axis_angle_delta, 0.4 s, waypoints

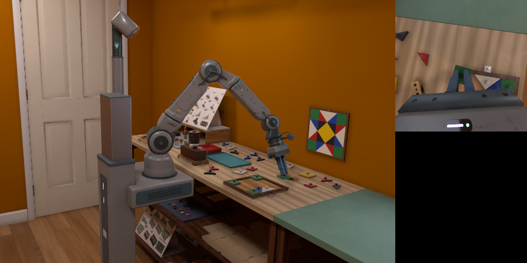R 495 -355 86, 9 -38 -92, -97 -25 0, 12. Base. Camera -696 -1499 604, 53 82 -21, 85 -53 2

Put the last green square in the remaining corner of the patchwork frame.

position: -2.0 2.1 -3.0; rotation: 0.03 0.02 1.00 6.2; gripper: 0.0
base: 0.0 0.0 0.0
